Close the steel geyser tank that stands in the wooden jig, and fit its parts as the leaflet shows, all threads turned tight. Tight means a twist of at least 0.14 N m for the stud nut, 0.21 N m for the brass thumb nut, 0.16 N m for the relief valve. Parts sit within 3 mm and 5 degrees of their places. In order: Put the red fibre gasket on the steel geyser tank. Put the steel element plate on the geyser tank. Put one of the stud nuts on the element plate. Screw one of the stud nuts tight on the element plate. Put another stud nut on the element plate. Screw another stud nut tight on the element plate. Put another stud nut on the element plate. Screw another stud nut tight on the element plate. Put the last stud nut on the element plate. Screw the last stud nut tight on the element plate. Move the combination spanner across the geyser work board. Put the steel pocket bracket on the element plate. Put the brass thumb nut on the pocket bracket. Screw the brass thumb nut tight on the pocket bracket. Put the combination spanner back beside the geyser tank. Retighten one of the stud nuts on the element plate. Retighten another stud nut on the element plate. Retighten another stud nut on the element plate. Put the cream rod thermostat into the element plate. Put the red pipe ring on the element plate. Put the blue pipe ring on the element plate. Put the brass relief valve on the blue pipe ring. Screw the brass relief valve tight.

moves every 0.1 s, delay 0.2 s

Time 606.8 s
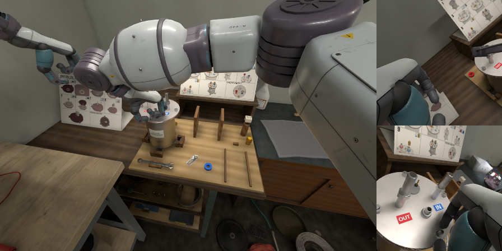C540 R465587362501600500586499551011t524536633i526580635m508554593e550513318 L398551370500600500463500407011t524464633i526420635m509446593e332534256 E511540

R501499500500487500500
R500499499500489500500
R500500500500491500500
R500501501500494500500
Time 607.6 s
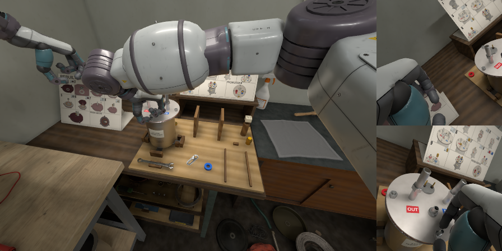C540 R465587362501600500568499573011t524536633i526580635m508554593e556512318 L398551370500600500463500407011t524464633i526420635m509446593e332534255 E511540

R500501502t500503500i501496500e501509502
R501502504500500501500t500504500i501495500e504514503
R501503505t500504500i501495500e505511502
Rt500503500i500495500e501505501
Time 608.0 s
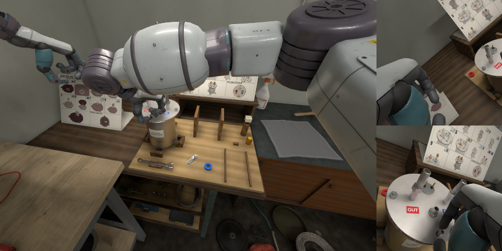C540 R466588363500600500568500573007t524538633i527577636m508554593e557515319 L398551370500600500463500407011t524464633i526420635m509446593e332534256 E511540

Rt500498500i500495500
Ri500495500
Ri501495500
Ri501495500
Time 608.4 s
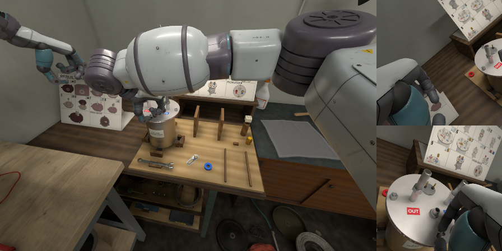C540 R466587364500600500568500573005t524538633i527572636m508554593e558517319 L398551370500600500463500407011t524464633i526420635m509446593e332534256 E511540

Rt500503499i500499499
Rt501506498i500498498m500500498
Rt501507498i500497498m500500497
Rt501505499m500500497
Rm500500498
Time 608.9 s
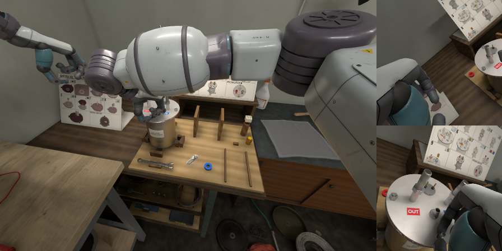C540 R466588364500600500568500573002t524539633i527568635m508554592e558516319 L398551370500600500463500407011t524464633i526420635m509446593e332534256 E511540

Rt501505499i501496498m500500498
Rm500500498
Rm500500498
hold
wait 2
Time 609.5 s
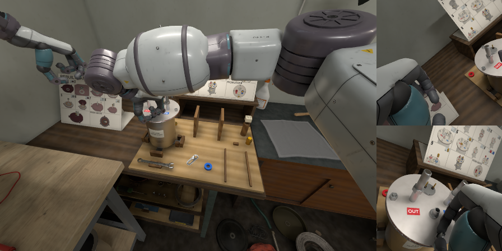C540 R466587363500600500568500573002t524539633i528568635m508554587e558516319 L398551370500600500463500407011t524464633i526420635m509446593e332534256 E511540

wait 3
R500501500500503500500t500504499i500497499
R500501500499507500500t500501500i500499500
R501502500499511500500t500499500i500501500
R501502500500513500500
R500502500500512499500t501499500i500502500
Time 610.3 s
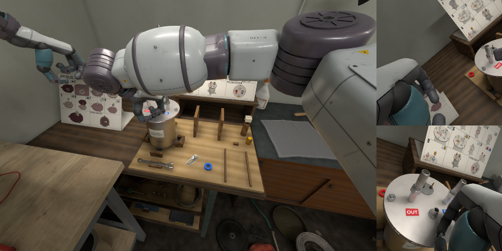C540 R466588363499600500575501567002t523538633i528568635m508554587e556517319 L398551370500600500463500407011t524464633i526420635m509446593e332534256 E511540

R500502500500511499500t501499500i500502500
R500501500500509500500t501496500i500504500
R500501501500507500500t501496500
R500501501500504499500t500496500
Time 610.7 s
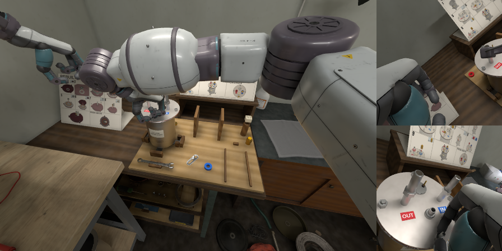C540 R466588363500600500584500554006t524536633i528571635m508554587e552519319 L398551370500600500463500407011t524464633i526420635m509446593e332534256 E511540

Rt500499500
Rt500501500
Rt500503500
Rt500501500i499499500m500500506
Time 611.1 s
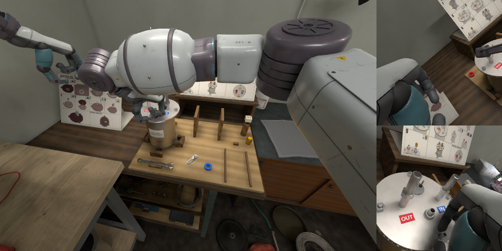C540 R466588363500600500586500551010t524534633i528573635m508554587e550519319 L398551370500600500463500407011t524464633i526420635m509446593e332534255 E511540

Rt500504500i500495500
Rt500501500
Ri500495500
Rt500502499i500499499
Rt501508497i501495497m500500497
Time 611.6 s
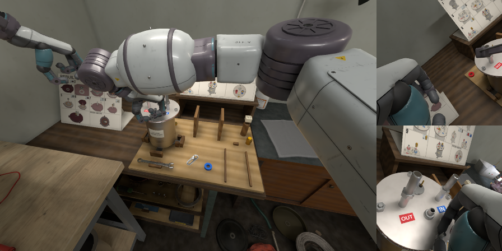C540 R466588363500600500586500551006t524536633i527569635m508554593e550519319 L398551370500600500463500407011t524464633i526420635m509446593e332534255 E511540

R500500500t501514495i502490494m500499496
Rt502516493i503488492m500500496
Rt502515494m500500496
Rt502517493i503485492m500500496
Rm500500496
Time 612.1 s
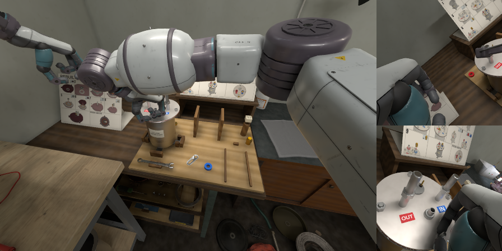C540 R466588363501600500586500551002t524538633i528567635m509554589e550519319 L398551370500600500463500407011t524464633i526420635m509446593e332534255 E511540

Rm500500496
Rm500500496
hold
Rm500501497
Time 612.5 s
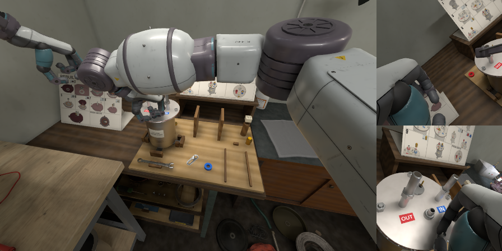C540 R466588363501600500586499551002t524538633i528567635m509554583e550519319 L398551370500600500463500407011t524464633i526420635m509446593e332534255 E511540

hold
hold
R501501500499507501500m500501498
R501501499499514501500
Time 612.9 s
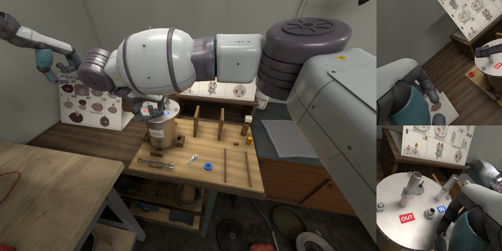C540 R466588363501600500586499551002t524538633i528567635m509555580e550519319 L398551370500600500463500407011t524464633i526420635m509446593e332534255 E511540

R500501499500516500500
R500501499500516500500e486499500
R500501499500516500500e487492499
R500501499500517500500e486489497 Le500499500
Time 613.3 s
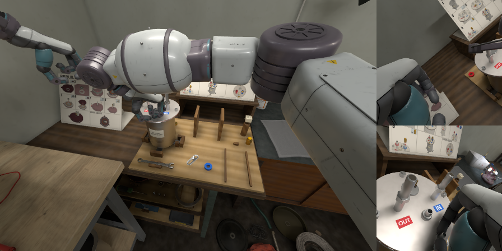C540 R466588363500600500594500534002t523538633i528566635m509556578e546520319 L398551370500600500463500407011t524464633i526420635m509446593e332534255 E511540

R500501499500517500500e486489497
R500501499500516500500e488490497
R499501499500516500500e488492497
R499501499499516500500e488496498
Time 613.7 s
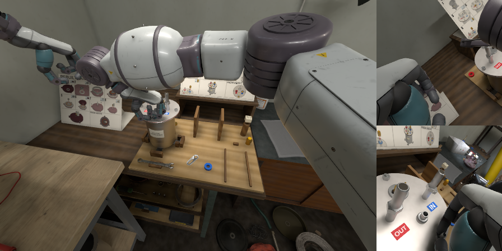C540 R466588363500600500599500514002t522539633i528566635m509556578e542517319 L398551370500600500463500407011t524464633i526420635m509446593e332534256 E511540

R499501499499516500500e490498498
R499501499500516500500e491497498
R500500500500497500500e502500500 L500500500
Re505501501
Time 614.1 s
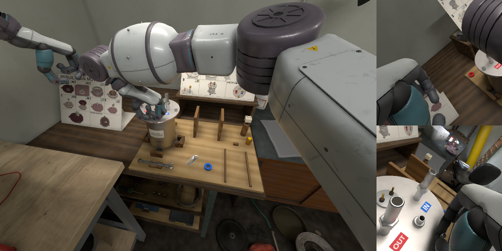C540 R465588362500600500599500488002t521539633i528566636m509556578e536514318 L398551370500600500463500407011t524464633i526420635m509446593e332534256 E511540

hold
hold
hold
R500500500500509500500t506516493e496499499
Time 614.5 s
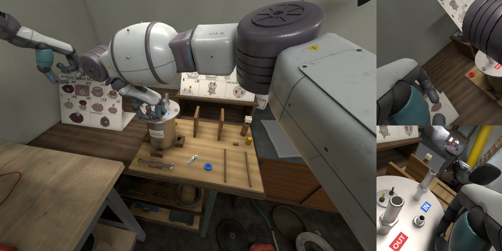C540 R465589363500600500600500493002t521539633i528566636m509556578e537515318 L398551371500600500463500407011t524464633i526420635m509446593e332534256 E511540

R499500500500517500500e489497498 L500500500
R499500500500520500500e487496498
R499500500500519500500e489496498
R500500501500512500500
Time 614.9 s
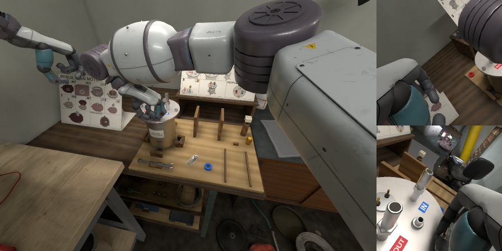C540 R465588362500600500598500478002t521539633i528566636m509556578e534513317 L398551370500600500463500407011t524464633i526420635m509446593e332534256 E511540

hold
hold
R500501501500506500500
R500501501500511500500e495501500
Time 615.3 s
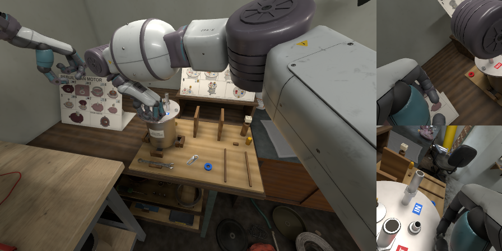C540 R465588362500600500594500465002t521539634i528566636m509556578e533513317 L398551370500600500463500407011t524464633i526420635m509446593e332534256 E511540

R500501501499509500500
hold
hold
Rt508517492
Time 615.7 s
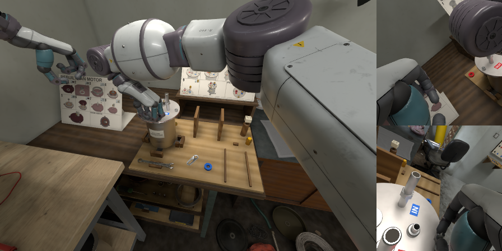C540 R465588362500600500590500456002t521539634i528566636m509556578e532513317 L398551371500600500463500407011t524464633i526420635m509446593e332534256 E511540

R500500500500500500500
hold
hold
hold
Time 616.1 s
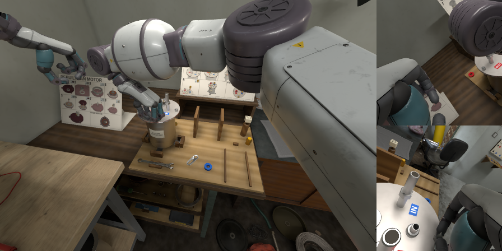C540 R465588361500600500590500456002t522539634i528566636m509556578e532513317 L398551370500600500463500407011t524464633i526420635m509446593e332534256 E511540

Rt505515494i502489493
R500501502t502506497i501495497
Rt500499500i501500500
R501501502i500501500
Rt500498500
Ri499501500
Rt500497500i499502500
